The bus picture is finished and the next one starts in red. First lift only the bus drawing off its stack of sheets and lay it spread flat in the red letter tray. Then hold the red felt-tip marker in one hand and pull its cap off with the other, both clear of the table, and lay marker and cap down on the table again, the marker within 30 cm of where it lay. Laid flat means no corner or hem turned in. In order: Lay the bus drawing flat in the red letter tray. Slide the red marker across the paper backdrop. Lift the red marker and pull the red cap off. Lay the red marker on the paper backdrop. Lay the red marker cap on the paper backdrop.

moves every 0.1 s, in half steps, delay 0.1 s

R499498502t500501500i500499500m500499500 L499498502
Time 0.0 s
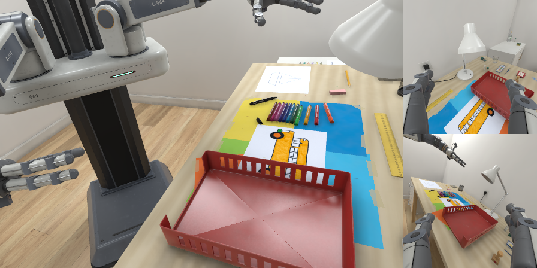C533 R434559340592507538538459417126t500425646i512574647m488574647e373550340 L545529420533530410406506467126t500575645i512426647m488426647e501514480

R500498503t500509500i500491500m500491500 L499500502
R503500505502502501500t500512500i500488500m500488500 L499502502503498503500
R511502512502506504500t500511500i500489500m500489500 L500508500505496507500
R519504518504508508500t500508499i500490499m500490499 L500516497510492510500
R527506527505512509500t500506500i500489500m500489500 L500524497514488514500
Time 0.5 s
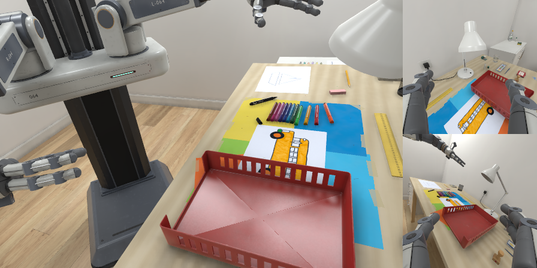C533 R435560340593508537537460416109t500436646i512562647m488562647e373550342 L545530419534532411406505466126t500575645i512426647m488426647e500514480

R535508534507516511500t500506500i500489500m500489500 L498530496517486517500
R542512540509520515500t500506500i500488500m500488500 L498534496519484518500
R547512544509520518500t500507500i500489500m500489500 L497536495520484519500
R548514545509520518500t500508500i500489500m500489500 L498536493522482521500
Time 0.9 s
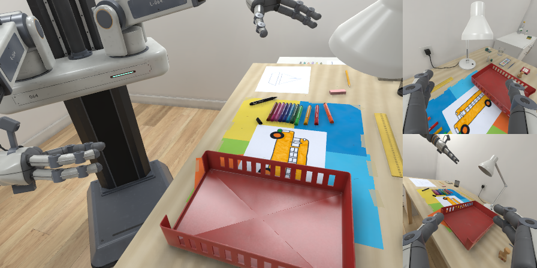C533 R442562346595514527530467411088t500444646i512549647m488549647e378549353 L546537419537545419410498457126t500575645i512426647m488426647e499513476

R548512545509522518500t500508500i500488500m500488500 L499538494521482522500
R548514545509522518500t500509500i500488500m500488500 L501538496521482522500
R548512545509522515500t500509500i500488500m500488500 L501538496520484519500
R550512544509522515500t500509500i500488500m500488500 L499536494520484519500
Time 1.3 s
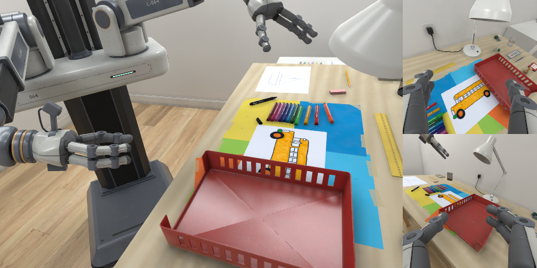C533 R453566355596525514520476405065t500453646i512536647m488536647e385546369 L546545418538562432416492446126t500575645i512426647m488426647e499511469

R550512544509522518500t500511500i500494500m500494500 L499538494522482521500
R550512544509522518500t500512500i500494500m500494500 L499538494521482522500
R548514545510520516500t500512500 L501538493521484522500
R548514545510520516500t500503499i500496499m500496499 L501538493521484522500
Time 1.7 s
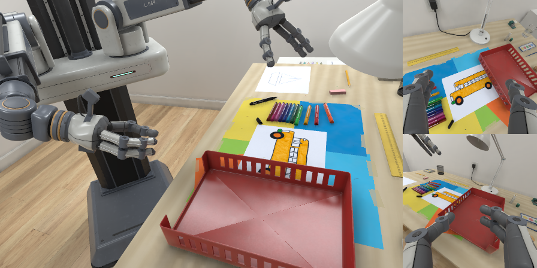C533 R463569363593535502508484402043t500466646i512526647m488526647e394543384 L546554417536577447425489435126t500575645i512426647m488426647e502511460

R550512544509522518500t500510497i500490497m500490497 L501538493522484521500
R550512544509522518500t500504499i500498499m500498499 L499538494520484519500
R551512545509522518500t500511498i500494499m500494499 L499538494520484519500
R551514545510522516500t500500501i500505501m500505501 L501538493521482522500
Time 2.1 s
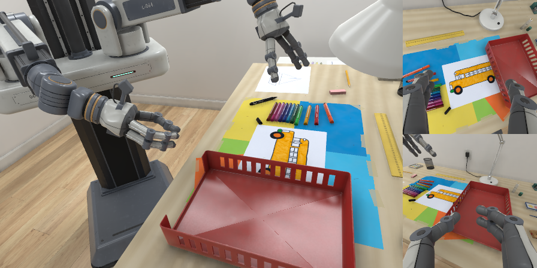C533 R473573372588547491494491401026t500475644i512518645m488518645e404540396 L546563416529588462435489425126t500575645i512426647m488426647e507512451

R551512545510522516500 L501538493521482522500
R550512544510520516500i500505501m500505501 L501540493522484521500
R550512544510520516500 L502540494522484521500
R550518544510522516500 L501542493521484522500
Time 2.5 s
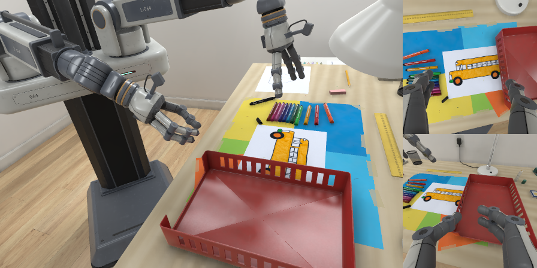C533 R484576381580558482480496402029t500476645i512522646m488522646e416538408 L546572415518596479446492416126t500575645i512426647m488426647e514515441

R551526542509522518500 L501548493519482521500
R549538535509518515500 L501560496519484518500
R541548526507514511500 L501572496516488516500
R529550516505510507500 L500574497511492512500
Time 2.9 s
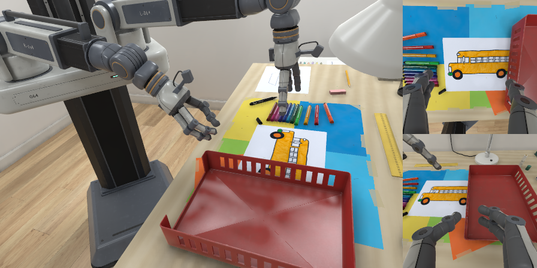C533 R494582388569568475467499406030t500476645i512523646m488523646e431538416 L546582414506600494457497410126t500575645i512426647m488426647e522521431

R516544508 L500564497
R509532502502502501500 L498546499502498501500
R503520500 L497530500
R500508500 L497514500
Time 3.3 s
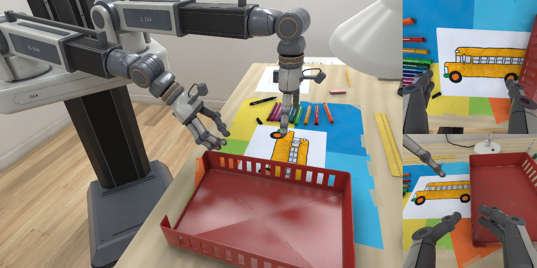C533 R499592390566570473462500407030t500476645i512523646m488523646e437544418 L547596413500600500461500408126t500575645i512426647m488426647e525533428

R497502500 L499504502500500500500
R497498500
hold
hold
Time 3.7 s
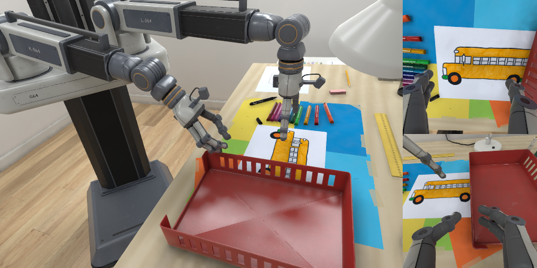C533 R499593390566571474462500407030t500476645i512523646m488523646e437546418 L547598413500600500461500408126t500575645i512426647m488426647e526535428

L497496500
hold
R496494502 L494492501
hold
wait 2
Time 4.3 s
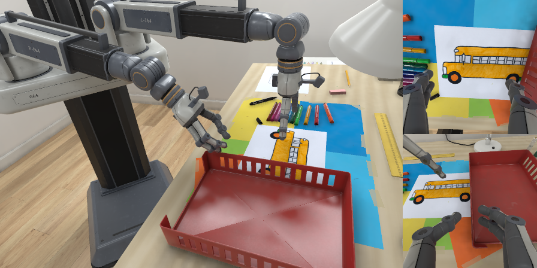C533 R498593390566571474462500407030t500476645i512523646m488523646e437545418 L546598413500600500461500408126t500575645i512426647m488426647e525534428

R498506499 L498504499
R500516497500502500500 L498514496
R504528495 L496532489
R507534495500502500500 L494546485
R507536495 L496554483
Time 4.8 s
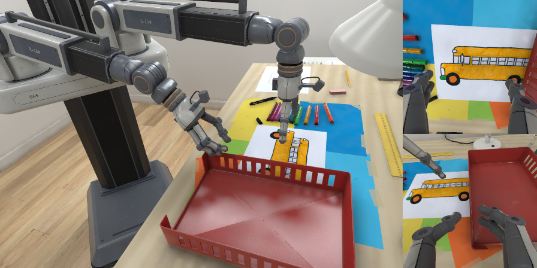C533 R499596390565571473461500408030t500476645i512523646m488523646e438548418 L546601412500600500461500408126t500575645i512426647m488426647e525537427

R507530495 L494552485500502500500
R505524497 L496538489
R505518497 L495524493
L497514497
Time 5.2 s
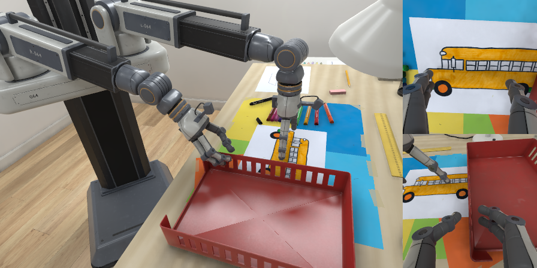C533 R501603389565571473461500408030t500476645i512523646m488523646e440554417 L545612409500600500460500408126t500575645i512426647m488426647e525546424

R500502500 L497512500
L499508502
L499506502
hold
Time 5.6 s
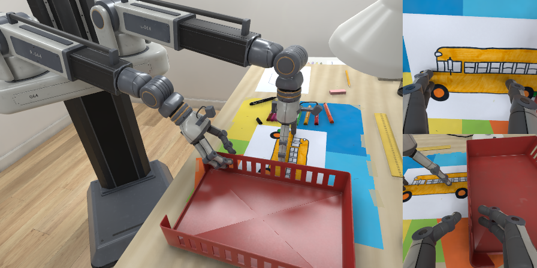C533 R501605388565571473461500408030t500476645i512523646m488523646e440555416 L545615409500600500460500408126t500575645i512426647m488426647e525549423

hold
L497498500
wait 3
L500498500
L500500500
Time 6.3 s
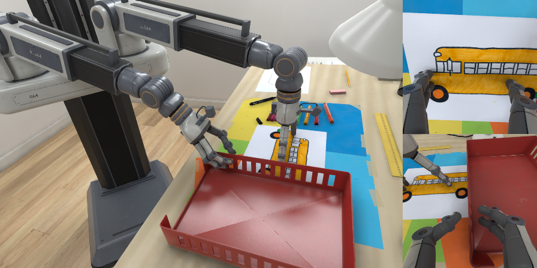C533 R501605388565571473461500408030t500476645i512523646m488523646e440555416 L545616409500600500460500408126t500575645i512426646m488426646e525549423

hold
hold
L499502502
L499504502
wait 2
Rt500504500i500496500m500496500 L498502499t500491500i500509500m500509500
L497502495t500488500i500512500m500513500
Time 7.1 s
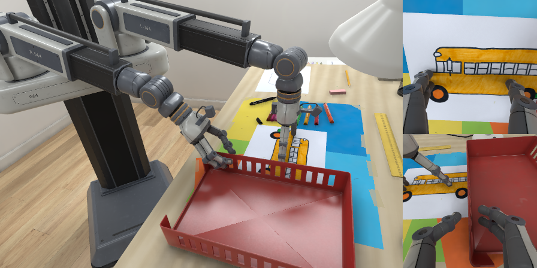C533 R501605388565571473461500408030t500476645i512523646m488523646e440555416 L545616409500600500460500408126t500575645i512426646m488426646e525550423

Rt500504500i500496500m500496500 L495500493t500487500i500512500m500513500
Rt500504500i500496500m500496500 L494500492t500488500i500513500m500513500
Rt500504500i500496500m500496500 L495500491t500490501i500513501m500514501
Rt500504500i500496500m500496500 L493500489t500492501i500514501m500514501
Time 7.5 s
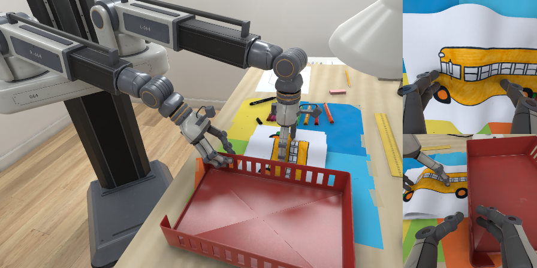C533 R501605388565571473461500408020t500481645i512518646m488518646e440555416 L544616407500600500460500408107t500563645i512439646m488439646e524549422

Rt500504500i500496500m500496500 L495500491t500493501i500514501m500514501
Rt500504500i500496500m500496500 L495500491t500493500i500513500m500513500
Rt500504500i500496500m500496500 L493500489t500493500i500512500m500513500
Rt500504500i500496500m500496500 L493500489t500492500i500512500m500513500
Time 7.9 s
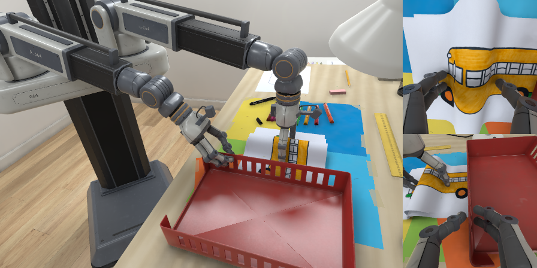C533 R501605388565571473461500408010t500486645i512513646m488513646e440555416 L544616405500600500460500408086t500555646i512452646m488452646e524549420

Rt500504500i500496500m500496500 L493498489t500492500i500512500m500513500
Rt500504500i500496500m500496500 L495498488t500492500i500512500m500512500
Rt500504500i500496500m500496500 L495498488t500491500i500512500m500512500
Rt500499500i500496500m500495500 L493496489t500491500i500512500m500512500
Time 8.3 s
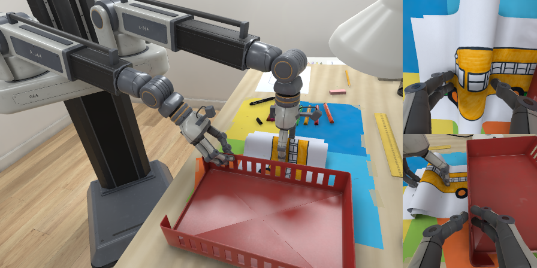C533 R501605388565571473461500408002t500490645i512509646m488509647e440555416 L543615403500600500460500408064t500546646i512465646m488464646e523549419

Rt500501500i500499500m500499500 L493496489t500489500i500512500m500512500
Rt500505498i500498499m500497499 L495496491t500488500i500506500m500510500
Rt500510496i500496497m500495497 L495494491t500488500i500505500m500505500
Rt500511495i500494497m500493496 L494494492t500488500i500504500m500504500
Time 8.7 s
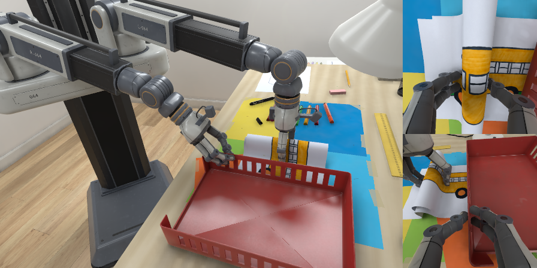C533 R501605388565571473461500408000t500490645i512507646m488508647e440555416 L542615401500600500460500408042t500534646i512475647m488476647e523549417

L492494491t500498500i500502500m500502500
Ri500493498m500492497 L493494489t500495498i500506499m500507499
Ri500493497 L495494491t500491497i500510498m500510498
L495494491t500489497i500510497m500511497
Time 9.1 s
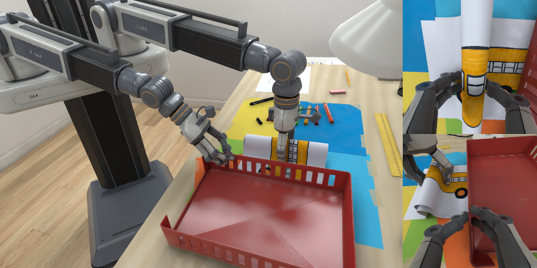C533 R501605388565571473461500408000t500492645i512507646m488508646e440555416 L541614399500600500460500408031t500527645i512479646m488480646e522548415

L494494492t500491498i500508498
L494494492t500493499i500506499m500506499
L494494492t500497500i500503500m500503500
L495494491t500500501i500501501m500501501
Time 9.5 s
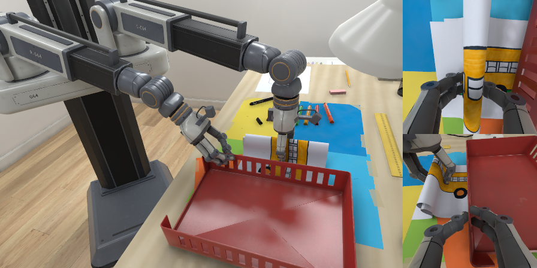C533 R501605388565571473461500408000t500492645i512507646m488508646e440555416 L540614397500600500460500408012t500518643i512489644m488489644e521548413

L495494491
L493494489t500502501i500499501m500500501
L492494491m500500501
L492494491t500502501
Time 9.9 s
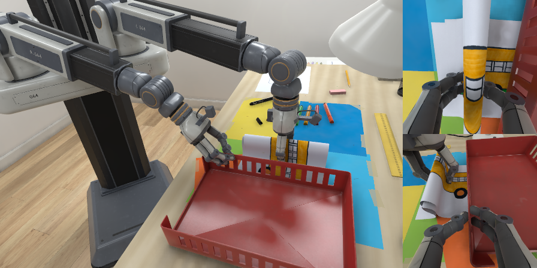C533 R501605388565571473461500408000t500492645i512507646m488508646e440555416 L539613395500600500460500408014t500519644i512488646m488489645e520547411

L495494491m500500501
L496494492
L495492493
L495492493i500500501
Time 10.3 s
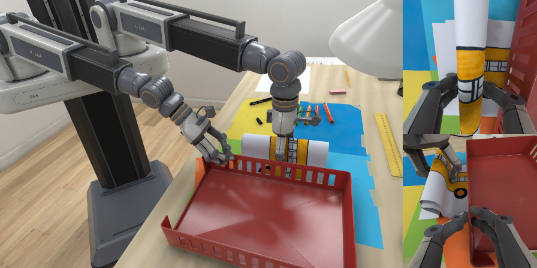C533 R501605388565571473461500408000t500492645i512507646m488508646e440555416 L538612393500600500460500408016t500521645i512488646m488488647e520547410

L495494493
L497494495
L495494496
L495494496
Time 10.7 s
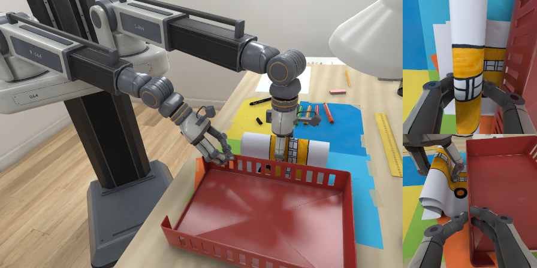C533 R501605388565571473461500408000t500492645i512507646m488508646e440555416 L538612392500600500460500408016t500521645i512487647m488488647e519546408

L497494497
hold
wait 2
L497498500t500503500i500497500m500497500
Lt500514502i500483502m500483502
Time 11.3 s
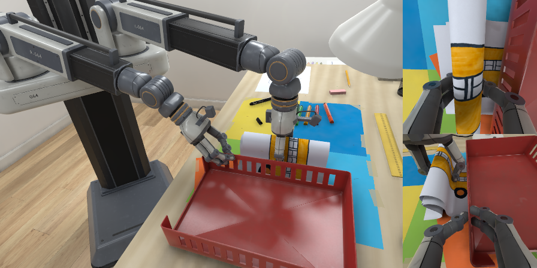C533 R501605388565571473461500408000t500492645i512507646m488508646e440555416 L538611391500600500460500408016t500521645i512487647m488488647e519545408

Lt500525501i500470501m500470501
Lt500526500m500467500
Li500476498m500476498
Lt500512498
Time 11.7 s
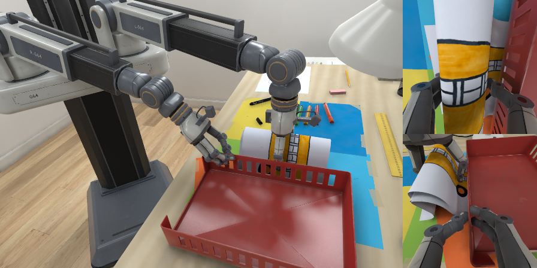C533 R501605388565571473461500408000t500492645i512507646m488508646e440555416 L537611391500600500460500408061t500541647i512464648m488463648e519546408

Lt500508499i500492499
Lt500506499
Lt500505499m500499500
hold
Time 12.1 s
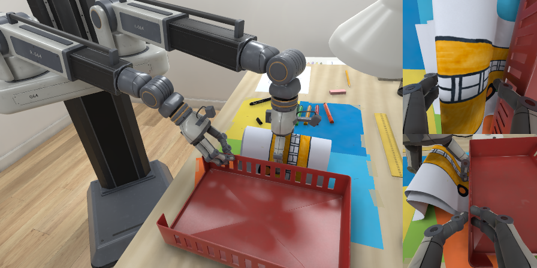C533 R501605388565571473461500408000t500492645i512507646m488508646e440555416 L537611391500600500460500408085t500552645i512451647m488450646e519546408

Lt500502500
L500498503t500501500
L502498507t500499500
L502500510
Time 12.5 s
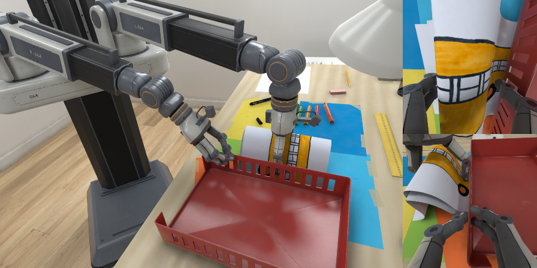C533 R501605388565571473461500408000t500492645i512507646m488507646e440555416 L537611391500600500460500408087t500555645i512450647m488450647e519546408

L502500510t500497501
L501500508
L501498508
L501498508t500499500
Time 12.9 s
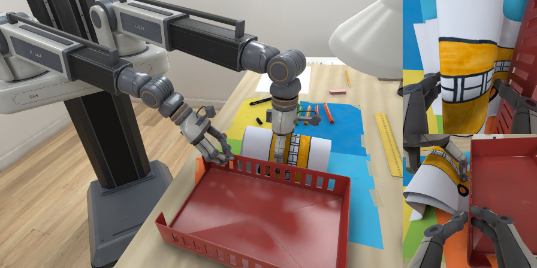C533 R501605388565571473461500408000t500492645i512507646m488507646e440555416 L538612393500600500460500408085t500552645i512450647m488450647e520546409

L502498507
L502500507
L502500507
L501498508
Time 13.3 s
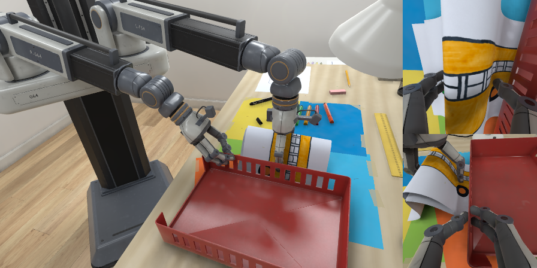C533 R501605388565571473461500408000t500492645i512507646m488507646e440555416 L539612394500600500460500408084t500551646i512450647m488450647e520546411

L501498508
L501498508
L502500507
L502500507
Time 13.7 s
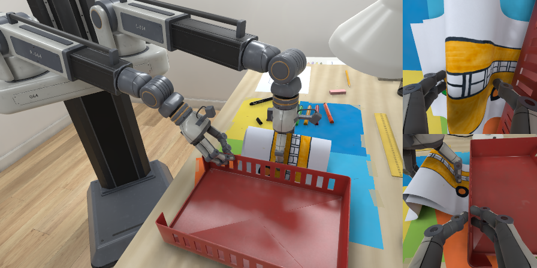C533 R501605388565571473461500408000t500492645i512507646m488507646e440555416 L539613396500600500460500408084t500551646i512450647m488450647e521547412

L501500508
L501498508
L501498508
L502498507
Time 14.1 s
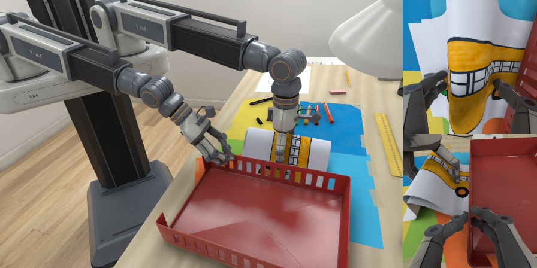C533 R501605388565571473461500408000t500492645i512507646m488507646e440555416 L540613397500600500460500408084t500551646i512450647m488450647e521547413

L501500508
Ri500493498m500492496 L501500508
hold
L500496503
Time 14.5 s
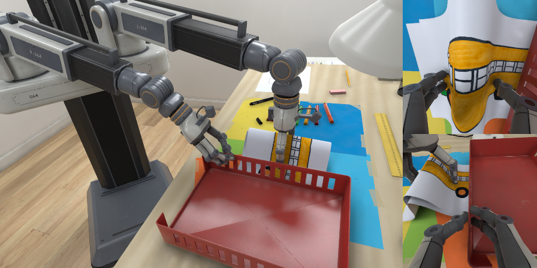C533 R501605388565571473461500408000t500492645i512507646m488507646e440555416 L541614398500600500460500408084t500551646i512450647m488450647e521548414

hold
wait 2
L499498504t500509500i500491500m500491500
L501498506t500510500i500490500m500490500
L501498506
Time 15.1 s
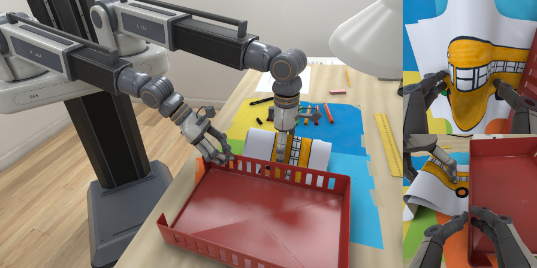C533 R501605388565571473461500408000t500492645i512507646m488507646e440555416 L541614399500600500460500408087t500553646i512449647m488448647e522547415

L501498506
L501498506
L501498506
L501498506
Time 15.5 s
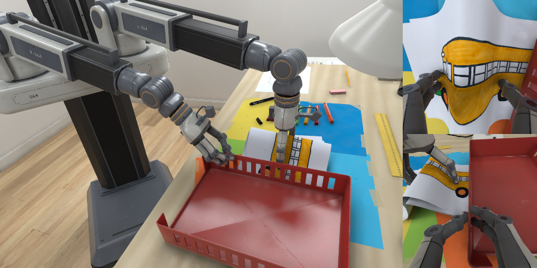C533 R501605388565571473461500408000t500492645i512507646m488507646e440555416 L541614400500600500460500408103t500561646i512441647m488440647e522548416

L499498507
hold
hold
hold
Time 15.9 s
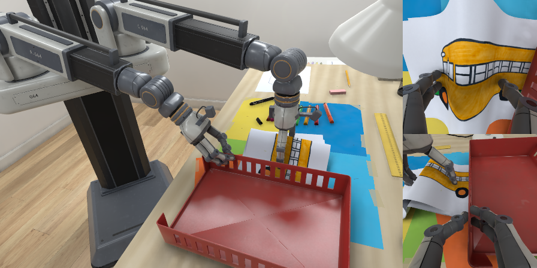C533 R501605388565571473461500408000t500492645i512507646m488507646e440555416 L542614401500600500460500408104t500561646i512440647m488440647e522548417

hold
hold
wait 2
L498494499t500492500i500504500m500505500
L497494495t500485500i500511500m500512500
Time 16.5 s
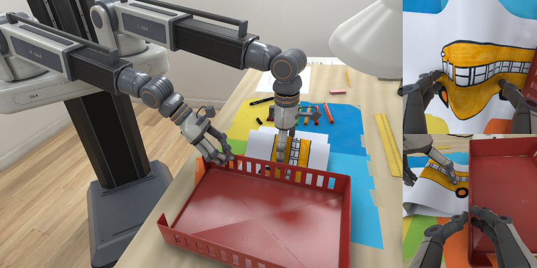C533 R501605388565571473461500408000t500492645i512507646m488507646e440555416 L542614401500600500460500408104t500561646i512440647m488440647e522548417

L495492493t500487500i500511500m500512500
L494494492t500493500i500511500m500512500
L495494493i500511500m500512500
L495494493t500498500i500511500m500512500
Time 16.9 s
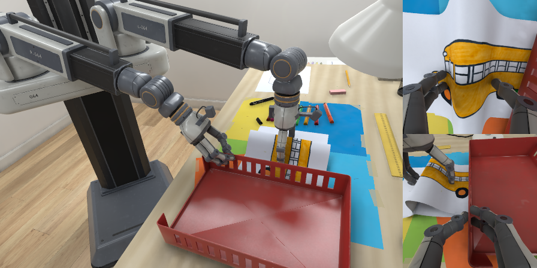C533 R501605388565571473461500408000t500492645i512507646m488507646e440555416 L541613400500600500460500408079t500548646i512451647m488452647e522547415

L495492493t500495500i500511500m500512500
L495492493t500492500i500512500m500512500
L495494493t500491500i500512500m500512500
L495494493t500489500i500512500m500512500
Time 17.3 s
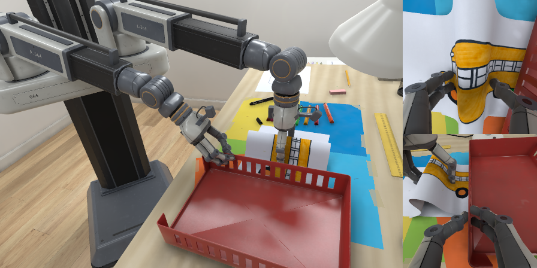C533 R501605388565571473461500408000t500492645i512507646m488507646e440555416 L541613398500600500460500408062t500543646i512464647m488465647e521547414

L495494493t500488500i500511500m500507500
L495494493t500488500i500506500m500505500
L495494493t500488500i500505500m500504500
L495494493t500496499i500505499m500505499
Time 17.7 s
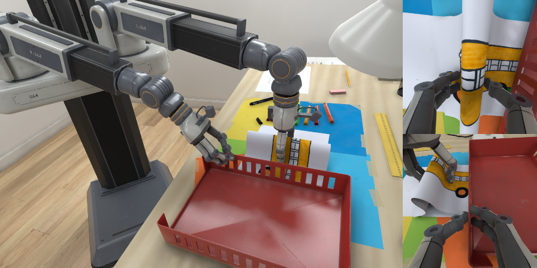C533 R501605388565571473461500408000t500492645i512507646m488507646e440555416 L540612397500600500460500408037t500530646i512476647m488476647e521546413

L495496493t500493498i500510498m500509498
L495496493t500491497i500512497m500512498
L495496493m500509498
L495494493m500506499
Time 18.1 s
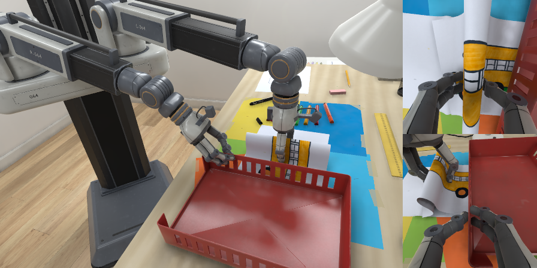C533 R501605388565571473461500408000t500492645i512507646m488507646e440555416 L539612395500600500460500408020t500521644i512485646m488484645e520546412

L495494493t500499500i500502500m500502500
L495496493t500501501i500500501m500500501
L497496495t500502501
L497496495t500502501i500499501m500499501
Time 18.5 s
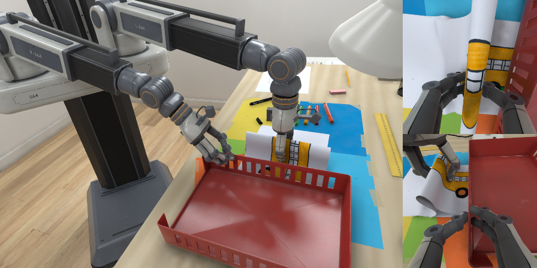C533 R501605388565571473461500408000t500492645i512507646m488507646e440555416 L539611394500600500460500408011t500517643i512489645m488489645e520546410

L497496495t500502501
L495496493t500502501m500499501
L494494495
L495494496
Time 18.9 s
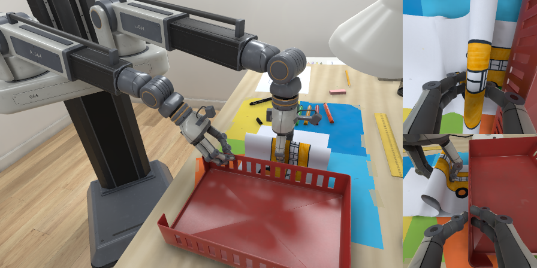C533 R501605388565571473461500408000t500492645i512507646m488507646e440555416 L538611392500600500460500408014t500520645i512488646m488488646e519546409

L495496496
L497496495
Ri500492497 Lt500501500i500499501
hold
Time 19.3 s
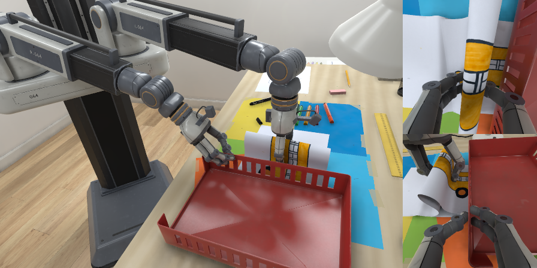C533 R501605388565571473461500408000t500492645i512507646m488507646e440555416 L538611391500600500460500408015t500520645i512488646m488488646e519545408

hold
hold
hold
R499490502 L499494502
R499482502 L499490502t500499500i500499500m500498500
